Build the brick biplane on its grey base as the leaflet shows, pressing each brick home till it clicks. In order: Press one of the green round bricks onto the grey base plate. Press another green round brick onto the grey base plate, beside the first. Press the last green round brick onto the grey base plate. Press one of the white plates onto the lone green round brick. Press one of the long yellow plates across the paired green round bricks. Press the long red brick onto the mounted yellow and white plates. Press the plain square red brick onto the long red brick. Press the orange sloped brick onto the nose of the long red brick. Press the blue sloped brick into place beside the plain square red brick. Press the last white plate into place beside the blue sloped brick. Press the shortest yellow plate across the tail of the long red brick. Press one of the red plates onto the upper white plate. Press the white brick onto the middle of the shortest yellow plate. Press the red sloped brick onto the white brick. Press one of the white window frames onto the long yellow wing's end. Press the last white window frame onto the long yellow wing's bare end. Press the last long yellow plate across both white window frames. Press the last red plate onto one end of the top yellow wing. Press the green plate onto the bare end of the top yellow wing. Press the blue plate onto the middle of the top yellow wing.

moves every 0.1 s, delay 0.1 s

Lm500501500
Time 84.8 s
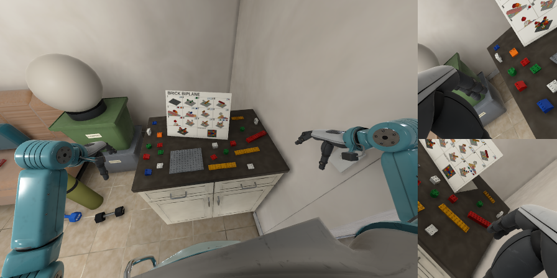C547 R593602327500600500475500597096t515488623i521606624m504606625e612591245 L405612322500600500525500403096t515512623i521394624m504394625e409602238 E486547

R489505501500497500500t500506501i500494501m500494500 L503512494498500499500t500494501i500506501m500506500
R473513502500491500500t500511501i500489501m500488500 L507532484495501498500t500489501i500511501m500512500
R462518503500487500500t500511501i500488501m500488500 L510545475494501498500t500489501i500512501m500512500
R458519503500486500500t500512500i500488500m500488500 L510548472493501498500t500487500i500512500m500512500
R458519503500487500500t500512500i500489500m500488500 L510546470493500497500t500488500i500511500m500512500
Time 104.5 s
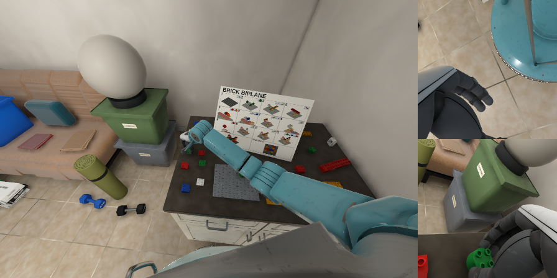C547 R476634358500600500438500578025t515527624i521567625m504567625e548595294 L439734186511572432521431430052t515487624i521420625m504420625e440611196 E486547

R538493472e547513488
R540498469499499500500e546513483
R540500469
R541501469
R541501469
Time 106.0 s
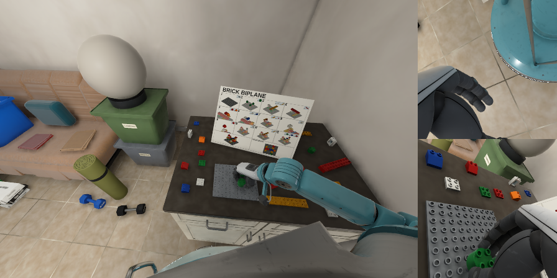C547 R535636313499600500436500577025t515527624i521567625m504567625e613588257 L439734186511572432521431430052t515487624i521420625m504420625e439611196 E486547

R503505498500500499500
hold
hold
R500504500500501500500
R500508499500502500500
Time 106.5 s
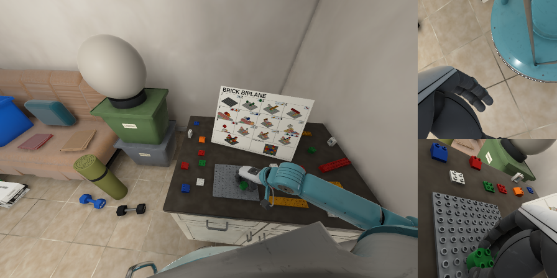C547 R536637313500600500436500577025t515527624i521567625m504567625e614588256 L439734186511572432521431430052t515487624i521420625m504420625e440611196 E486547

R500507499500502500500
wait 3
R500501500t501506499i500496499m500498499
R500500500t500501500i500500501m500499500
Rt500499500i500501500m500501500
R500499500t500498500i500502500m500502500
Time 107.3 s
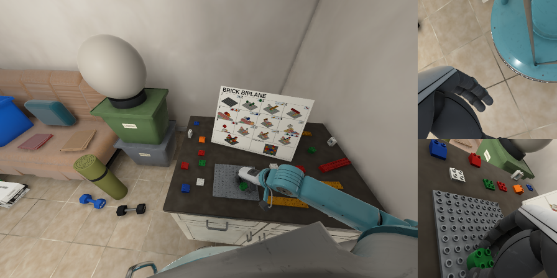C547 R536638313500600500438500578027t515525624i521568626m504567625e613589255 L439734186511572432521431430052t515487624i521420625m504420625e440611196 E486547

R500490500t500498500i500502499m500503500
R498482503t500497500i500503500m500503500
R491485513t500494500i500506500m500507500
R485495521i500506500
R488504516
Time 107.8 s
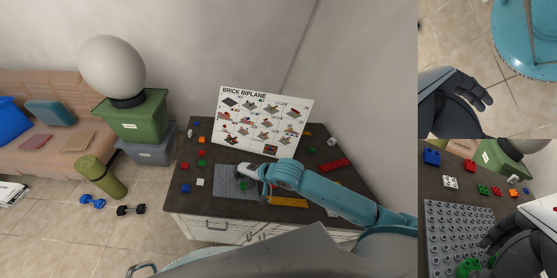C547 R534633316500600500438500578037t515521624i521573625m504573625e612589258 L439734186511572432521431430052t515487624i521420625m504420625e439611196 E486547

R496508506m500502500
R500509500
R500508500
R500509500
R501510500t500499501
